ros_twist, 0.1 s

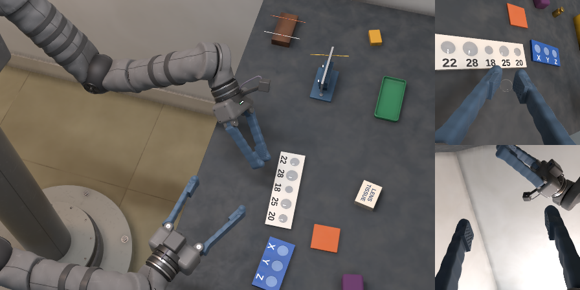R 670 31 990, 20 98 0, -98 20 0, 103. L 695 202 888, 64 -42 -64, -12 -88 46, 17. Camera 965 -454 2169, -25 44 -86, 91 42 -5

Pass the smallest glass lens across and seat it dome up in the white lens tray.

right_twist: {linear: {x: -0.007, y: -0.019, z: -0.002}, angular: {x: 0.00, y: 0.00, z: 0.00}}
right_gripper: {position: 0.124}
left_twist: {linear: {x: 0.037, y: 0.002, z: -0.078}, angular: {x: 0.69, y: -0.05, z: 0.04}}
left_gripper: {position: 0.014}
